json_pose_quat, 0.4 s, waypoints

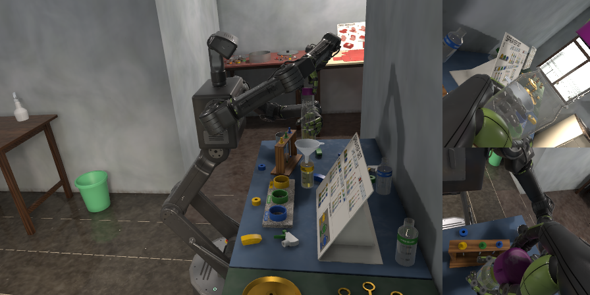R 394 95 1167, -4 -25 -97, -69 71 -15, 47, tips 16 15 124, 24 77 125, 7 77 125, -10 43 56, -22 42 51. L 372 49 1025, -65 -76 -5, -76 65 3, 24, tips 15 -14 123, 23 -60 127, 6 -47 124, -12 -56 121, -27 -73 109. Base. Camera 392 -1496 1642, -23 88 -41, 97 20 -11
{"right": {"position": [0.394, 0.095, 1.167], "rotation": [0.063, 0.368, -0.921, 0.108], "gripper": 0.047, "thumb": [0.016, 0.015, 0.124], "index": [0.024, 0.077, 0.125], "middle": [0.007, 0.077, 0.125], "ring": [-0.010, 0.043, 0.056], "little": [-0.022, 0.042, 0.051]}, "left": {"position": [0.372, 0.049, 1.025], "rotation": [0.630, 0.315, -0.653, 0.279], "gripper": 0.024, "thumb": [0.015, -0.014, 0.123], "index": [0.023, -0.060, 0.127], "middle": [0.006, -0.047, 0.124], "ring": [-0.012, -0.056, 0.121], "little": [-0.027, -0.073, 0.109]}, "base": [0.000, 0.000, 0.000]}

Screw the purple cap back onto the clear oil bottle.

{"right": {"position": [0.394, 0.094, 1.165], "rotation": [0.062, 0.368, -0.921, 0.107], "gripper": 0.033, "thumb": [0.021, 0.058, 0.110], "index": [0.022, 0.055, 0.120], "middle": [0.006, 0.057, 0.118], "ring": [-0.010, 0.042, 0.056], "little": [-0.021, 0.042, 0.051]}, "left": {"position": [0.372, 0.048, 1.026], "rotation": [0.623, 0.314, -0.660, 0.279], "gripper": 0.009, "thumb": [0.021, -0.053, 0.112], "index": [0.019, -0.030, 0.114], "middle": [0.005, -0.040, 0.120], "ring": [-0.012, -0.053, 0.120], "little": [-0.028, -0.073, 0.110]}}
